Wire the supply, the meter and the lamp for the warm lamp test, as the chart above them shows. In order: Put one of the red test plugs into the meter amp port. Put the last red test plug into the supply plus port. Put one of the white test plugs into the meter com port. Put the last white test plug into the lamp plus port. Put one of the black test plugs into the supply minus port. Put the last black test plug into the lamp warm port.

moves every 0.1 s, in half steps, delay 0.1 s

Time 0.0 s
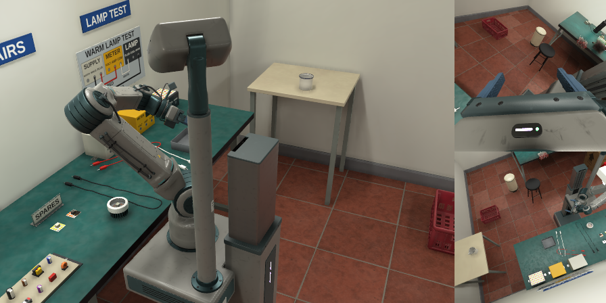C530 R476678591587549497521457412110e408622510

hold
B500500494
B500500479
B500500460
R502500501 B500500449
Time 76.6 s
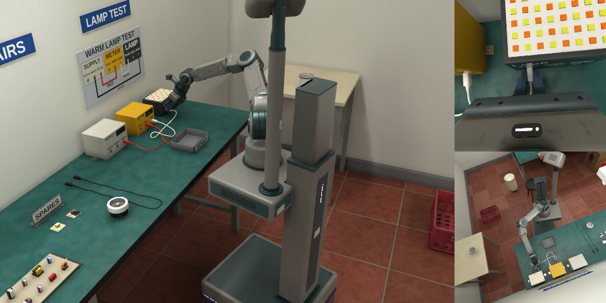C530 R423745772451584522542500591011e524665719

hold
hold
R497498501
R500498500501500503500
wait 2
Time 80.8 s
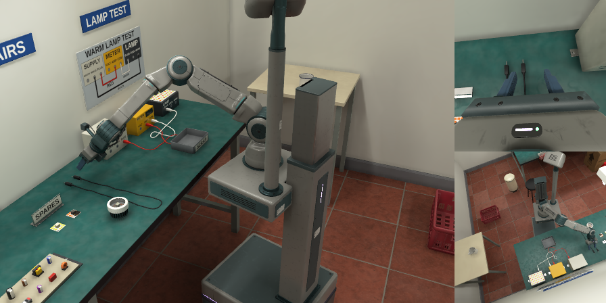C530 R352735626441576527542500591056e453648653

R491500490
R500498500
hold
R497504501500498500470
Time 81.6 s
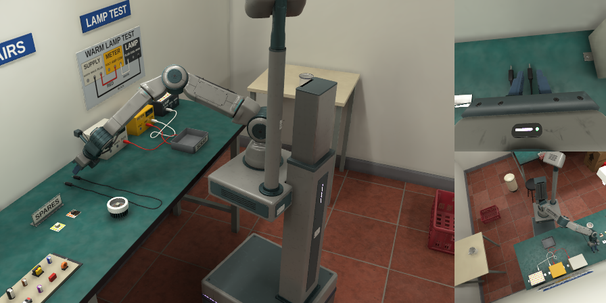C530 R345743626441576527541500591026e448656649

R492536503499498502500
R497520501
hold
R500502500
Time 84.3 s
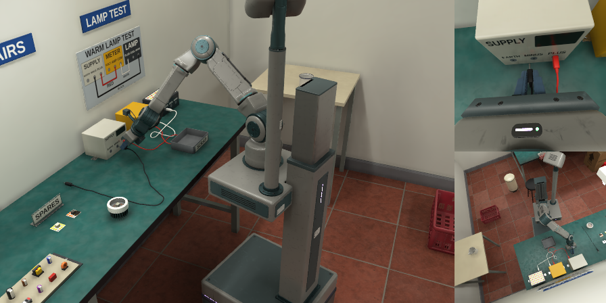C530 R383743674440575527542500591011e477637680

hold
hold
hold
hold
R497498501
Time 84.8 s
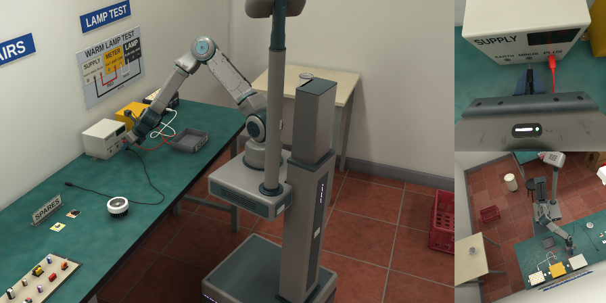C530 R383744675440575527542500591011e477638681

R492496503
R489496504
R489498506
R489500504
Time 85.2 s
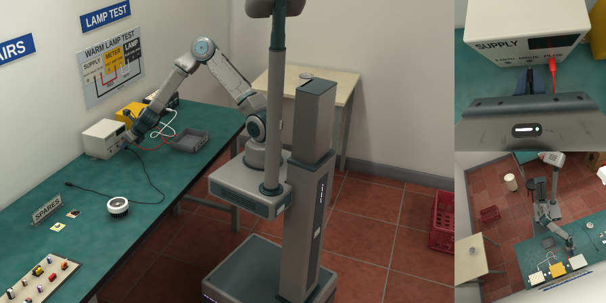C530 R382744676440575527542500591011e476638681

R489500504
R489500504
R489500506
R489500506
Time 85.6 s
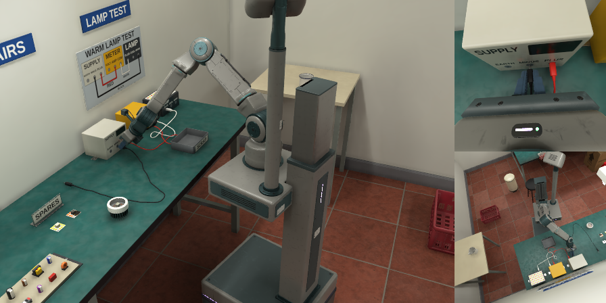C530 R380744677440575527542500591011e475639680

R487500505
R486500507
R483500508
R482500507
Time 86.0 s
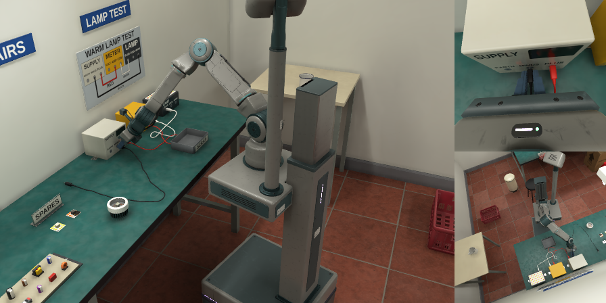C530 R378744678441576527542500591011e474639680

R481500509
R481500509
R476500511
R473500512
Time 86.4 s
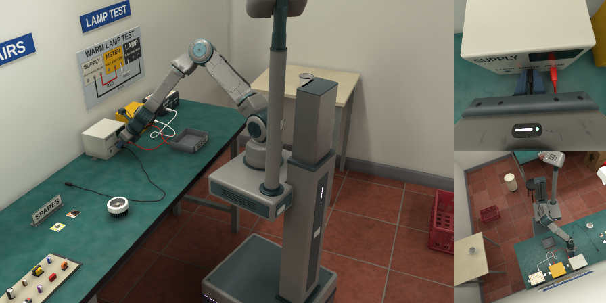C530 R378744678441577527542500591011e474640680

R497502501500500500500
R500500500501500503500
hold
hold
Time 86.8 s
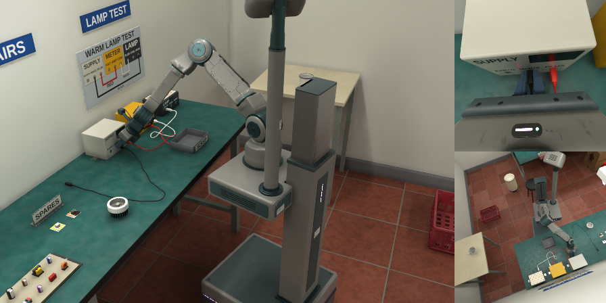C530 R377744678441576527542500591011e474639679

hold
hold
R500498500501500503500
R503498499
hold
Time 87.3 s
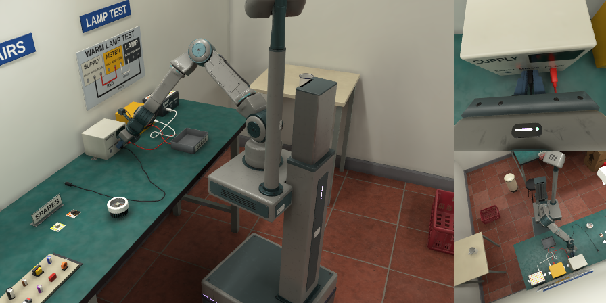C530 R377744678441576527542500591011e474640680

hold
R500498500
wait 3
R502498501500500500515
hold
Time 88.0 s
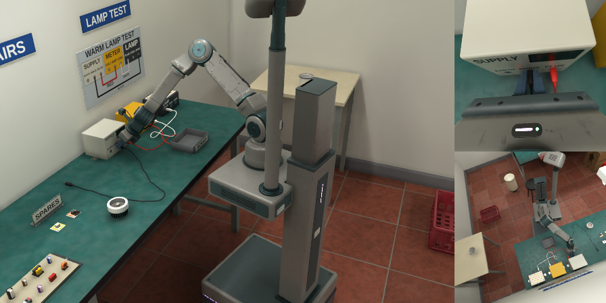C530 R377744678440576527542500591011e474640680

hold
R501500498
R501500498
R514480487
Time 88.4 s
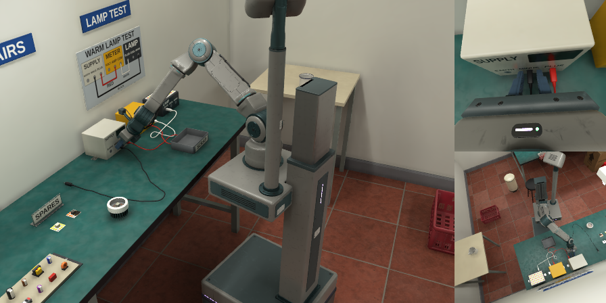C530 R377744678440576527542500591026e474640680

R530454471
R517446444
R489460424500500500530
R461482409
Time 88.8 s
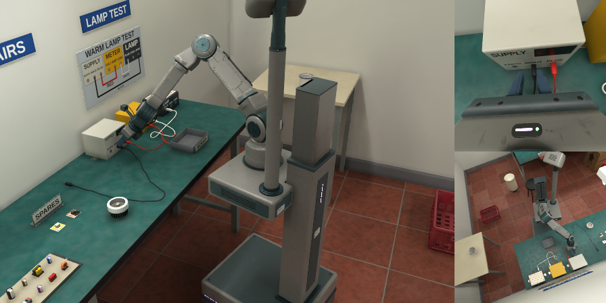C530 R381736672440575527542501591026e477633676

R448490408
R445496411
R445498411
R445498411e448536458
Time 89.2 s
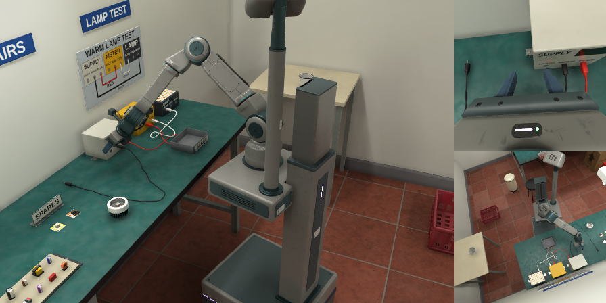C530 R371733653440575527542500591056e469635666

R445498411
R444502413500500500500
R443504410
R443508410
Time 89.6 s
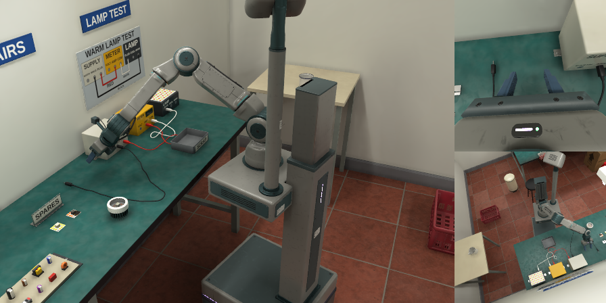C530 R359733635440576527542500591056e458642656

R446510413500500500500
R454510426
R462508442
R477506466
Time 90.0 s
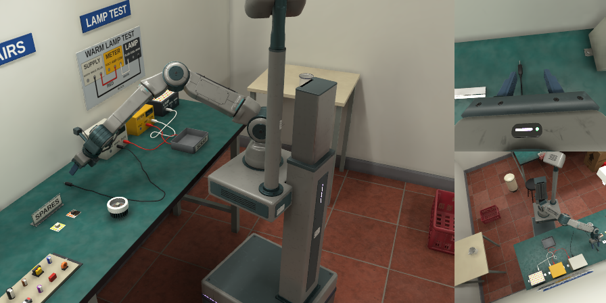C530 R348735617441576527542500591056e449653644

hold
hold
hold
hold
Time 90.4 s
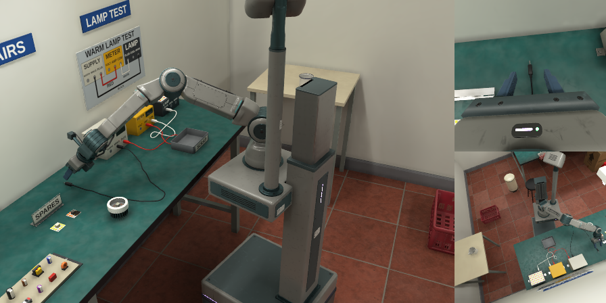C530 R345736612441576527542500591056e447656640

hold
R482524507500498500470
R464550513
R464564513
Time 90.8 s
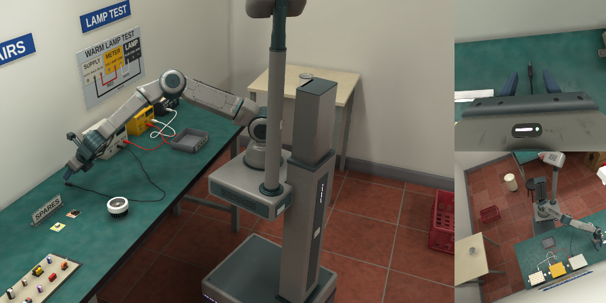C530 R342739614440576527541500591035e446657640

R478554506500498500500
R493536501
R497520501
R499506502
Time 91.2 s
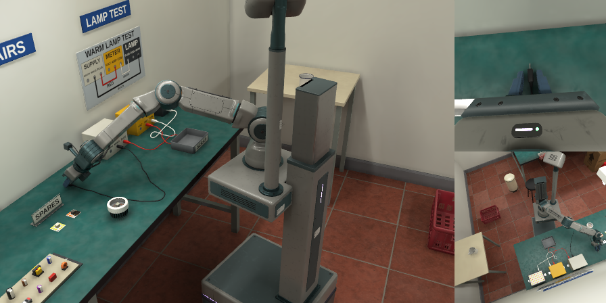C530 R338749615440576526540500592026e442667639

hold
R502502501500500500474
hold
hold
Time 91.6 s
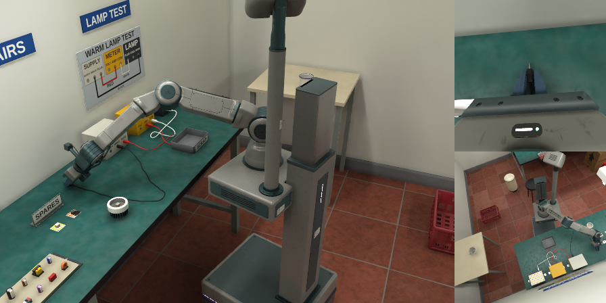C530 R338749615440576526540500592011e442667639

hold
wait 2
R502464505
R506426511
R508394517
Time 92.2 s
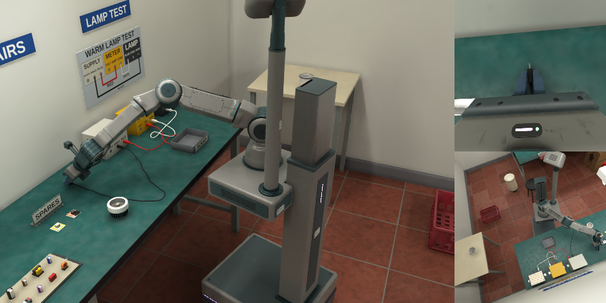C530 R338745616440576526540500592011e443666639

R510392517
R511392524
R520398535
R532422557e541444551
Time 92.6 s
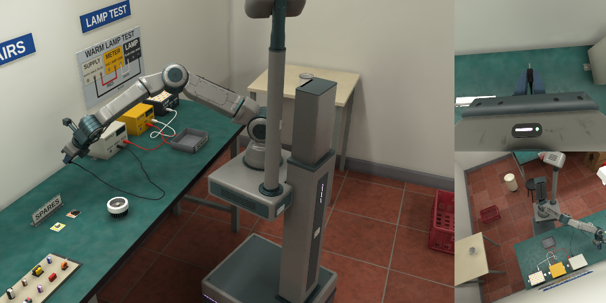C530 R341723620440576526540500592011e448653644

R545450578
R551478594
R555494595
R557502596
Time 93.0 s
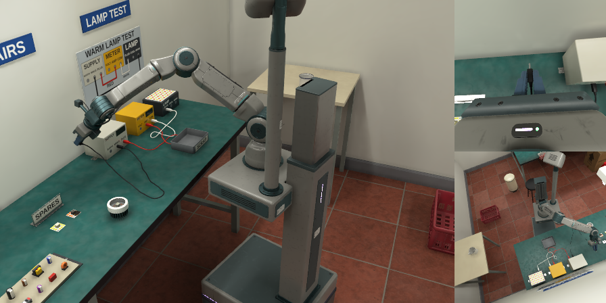C530 R351714637440576526540500591011e459641655

R556502598
R556502598
R557502596500502500500
R557502596
